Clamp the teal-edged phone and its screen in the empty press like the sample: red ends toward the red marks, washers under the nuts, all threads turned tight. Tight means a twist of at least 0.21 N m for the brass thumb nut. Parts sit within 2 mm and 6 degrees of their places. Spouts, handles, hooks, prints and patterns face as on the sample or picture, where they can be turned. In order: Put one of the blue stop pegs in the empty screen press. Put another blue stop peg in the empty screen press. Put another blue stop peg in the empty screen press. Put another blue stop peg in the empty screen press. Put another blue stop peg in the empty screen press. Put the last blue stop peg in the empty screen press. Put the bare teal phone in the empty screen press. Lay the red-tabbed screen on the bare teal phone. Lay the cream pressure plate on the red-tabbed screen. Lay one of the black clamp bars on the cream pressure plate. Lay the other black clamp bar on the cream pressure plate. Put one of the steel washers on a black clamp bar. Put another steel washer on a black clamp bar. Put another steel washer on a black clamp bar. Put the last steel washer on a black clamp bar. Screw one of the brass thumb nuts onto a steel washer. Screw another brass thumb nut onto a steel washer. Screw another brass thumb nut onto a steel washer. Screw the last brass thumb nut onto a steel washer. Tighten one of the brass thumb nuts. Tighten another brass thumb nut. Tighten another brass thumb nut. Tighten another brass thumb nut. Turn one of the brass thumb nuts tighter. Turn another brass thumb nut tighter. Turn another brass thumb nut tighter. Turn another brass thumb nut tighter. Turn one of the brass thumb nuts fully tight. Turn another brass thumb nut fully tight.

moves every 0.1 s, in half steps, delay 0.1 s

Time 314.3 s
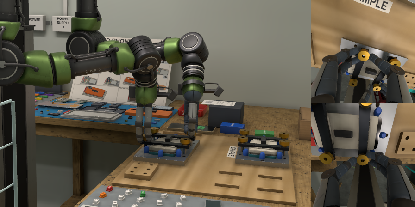C512 R496590577501600499493500400026t500477644i512516645m488523647e414536525 L528589591499600500504500400022t500522644i512480646m488486645e447537638

R498498500i500503501 L498498500500456498500
Rm500494500 Li500504501
Rt500507498i500494498m500495498 Lt500498500i500501500m500502500
Rt500502500i500498500m500498500 Lt500488496i500507497m500509497
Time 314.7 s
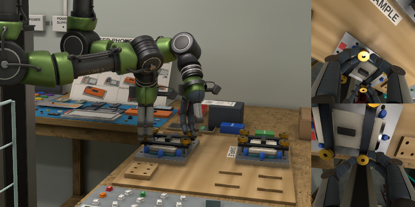C512 R496590577501600500499500400026t500475645i512519647m488517647e416536526 L528589591500600500530500405024t500524645i512483646m488483646e443536640

Rt500504500i500496500 Lt500479492i500514494m500516494
Rt500506498i500497499m500494498
Rt500515494i500490496m500486495 Lt500482493i500513495m500516494
Rt500520491i500486494m500482492 Lt500480492i500514494m500518493
Rt500515495i500490496m500486495 Lt500479491i500515494
R498498500500512500500t500515495i500489496m500486495 L498498500500512500500
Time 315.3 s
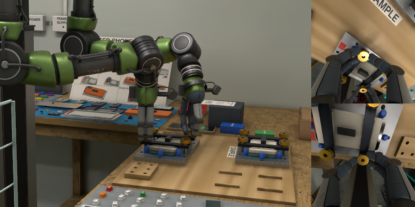C512 R496590577501600500499500400019t500479644i512515646m488515646e416536526 L528589591500600500530500405017t500520644i512486645m488485646e443536640

R498498500500526500500 L498498498500526500500
R498498500502536500500 L498498498500538500500
R500498500502542500500t500516494i500488496m500484494 L496498499498542500500
R500498500502544500500t500518493i500487495m500482493 L496498501498544500500
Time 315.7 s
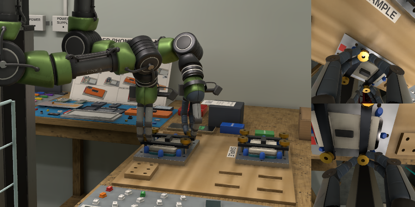C512 R496590577500600500490500400019t500480644i512515646m488515647e414536525 L528589591500600501522501403017t500520644i512486645m488485646e444536639

R498498500500544500500t500521491i500486494m500480491 L496498501498544500500
R498498500500532500500t500521491m500479491 L498498500500534498500
Ri500488495 Lt500480492i500518493
Rm500478490 L500498500500508500500
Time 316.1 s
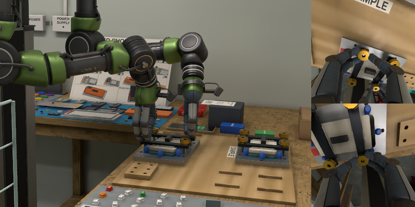C512 R496590577500600500465500407017t500480644i512512645m488515647e412536524 L528589590500600500496500400016t500520644i512485646m488488645e447537638

R498498500500504498500 Li500518492m500513494
hold
hold
hold
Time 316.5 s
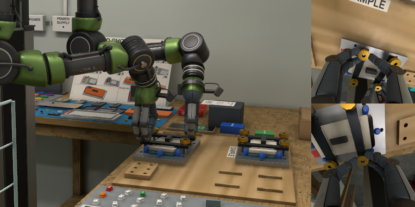C512 R496590577500600500462500408017t500480644i512511645m488515647e411536524 L528589590500600500492500400016t500520644i512485646m488489645e448537637

R498498500500514500500 L500498500500522500500
R498498500500528500500 L500498500500542500500
R498498500500540500500 L500498498500558500500
R496498501502544500500 L500498498500562500500
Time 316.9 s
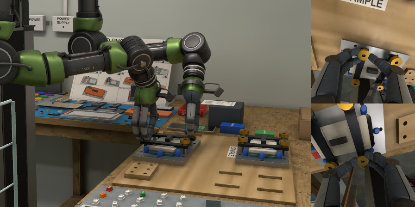C512 R496590577500600500456500410016t500480644i512511645m488515647e411536523 L528589590500600500483500401016t500520644i512484646m488489645e450537637

R496498503502546500500i500491496 L500498498500566500500
R496498503502544498500 L500498498500562500500
R496498503500532498500 L500496498500546500500i500520492m500510496
hold
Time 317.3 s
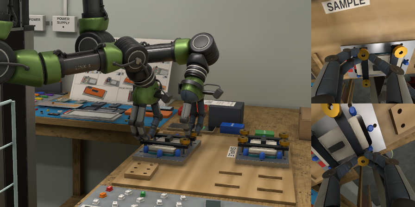C512 R496590577500600500435500424016t500480644i512510645m488515647e409535522 L528590590500600500450500413015t500520644i512483646m488491644e455537635

L502496498t500480492i500523491m500507497
hold
hold
Ri500493497m500476489
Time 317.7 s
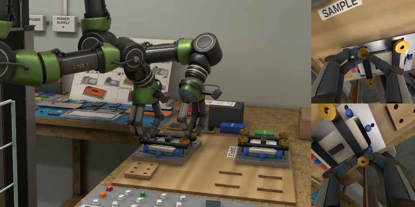C512 R496590577501600500430501429016t500480644i512510645m488516647e409535521 L528590590500600500441500419013t500519644i512483646m488493644e457537634

Li500524490
hold
hold
hold
Rt500511496i500496498m500488495 Lt500490497i500512496m500503499
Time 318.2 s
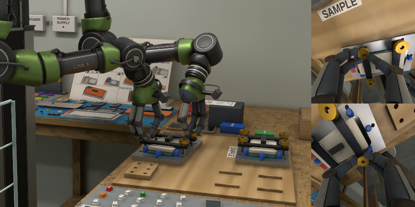C512 R496590578501600500430501429016t500480644i512510645m488516647e409535521 L528590590500600500441500420013t500519644i512483646m488493644e457537634

R496496501t500501500i500499500m500499500 L502496498t500499500i500501500m500499500
R496496503t500499500i500502500m500501500 L503496495t500501500i500499500m500498500
Rt500498500i500503500m500502500 L503496493t500502500i500497500m500497500
R497494505t500497500i500504500m500503500 L503492493t500503500i500497500m500496500
R497490505t500492500i500514500m500511499 L503488493t500508500i500491500m500487501
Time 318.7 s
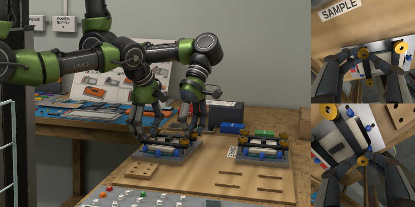C512 R496589578501600500430501429021t500477645i512512645m488518647e409535521 L528589589500600500441500420019t500522644i512480647m488490645e458536634

R497484505t500482500i500522501m500518499 L503484495t500519501i500484500m500472501
R498478500t500484501i500527501m500518500 L500478500i500484500m500470500
R501464484t500491501i500518501m500512500 L499468516500494500500t500510501m500477500
R506452461i500508500 L498456537500484500500t500503500m500492500
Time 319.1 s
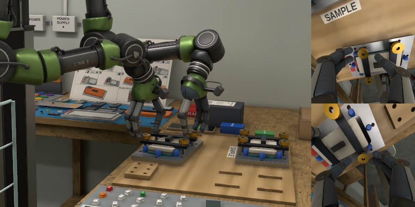C512 R496587578501600500430501429051t500463645i512531646m488532647e409535521 L529587589500600500441500420050t500536645i512468647m488469646e459536633

R512446425i500501500 L499450571500468500500m500500501
R519448394i500499500 L498450602500456500500
R524452373 L500452624500446500500i500499500
R527454364 L499452634500442500500
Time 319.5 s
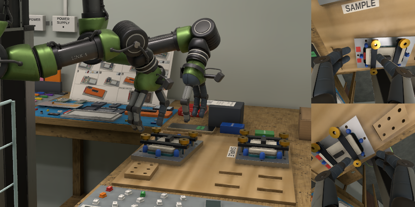C512 R498579568501600500430501429060t500461646i512539646m488538647e406535522 L529580599500600500453500412060t500539645i512463647m488461647e455537635

R527458366 L499456632500444500500
R526462374 L499460620502448500500
R520470399498500500500 L499470591502460500500
R513478429 L498478561502472500500
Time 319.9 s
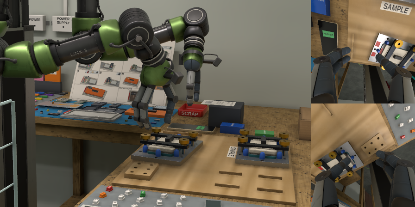C512 R503571543501600501430501429060t500461646i512538646m488538647e406535528 L529571622500600499487499401060t500539645i512462647m488461647e448537636

R505488459 L499488533
L498494514
hold
hold
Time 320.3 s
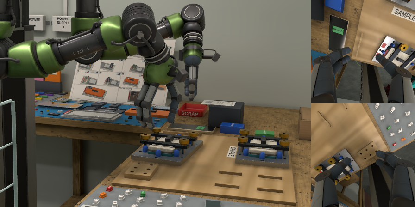C512 R505569536501600500430501429060t500461646i512538646m488538647e409536531 L529569628500600499496499400060t500539645i512462647m488461647e447537636

hold
hold
hold
hold
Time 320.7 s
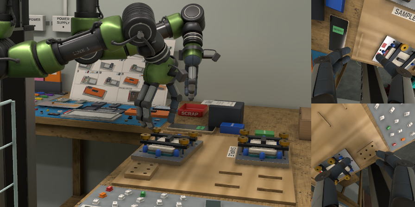C512 R505570536501600500430500429060t500461646i512538646m488538647e409536531 L529569628500600500496500400060t500539645i512462647m488461647e447537636

R498498500
L498500500
hold
hold
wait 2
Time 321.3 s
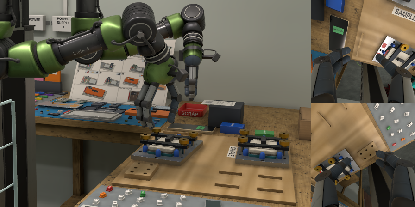C512 R505569536501600500430500429060t500461646i512538646m488538647e409536531 L529570628500600500496500400060t500539645i512462647m488461647e447537636

hold
hold
hold
hold
hold
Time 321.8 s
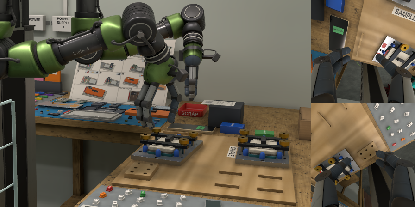C512 R505569536501600500430500429060t500461646i512538646m488538647e409536530 L529570628500600500496500400060t500539645i512462647m488461647e447537636

hold
hold
hold
hold
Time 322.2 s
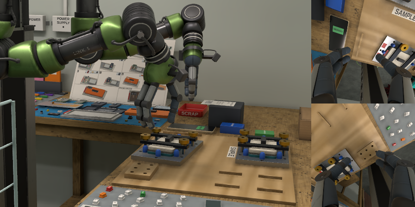C512 R505569536501600500430500429060t500461646i512538646m488538647e409536531 L529570628500600500496500400060t500539645i512462647m488461647e447537636

hold
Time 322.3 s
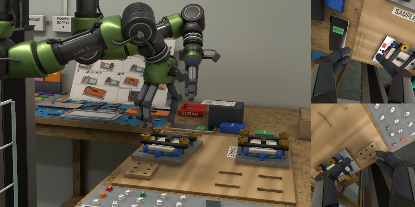C512 R505569536501600500430500429060t500461646i512538646m488538647e409536531 L529570628500600500496500400060t500539645i512462647m488461647e447537636

hold
hold
hold
hold
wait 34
done
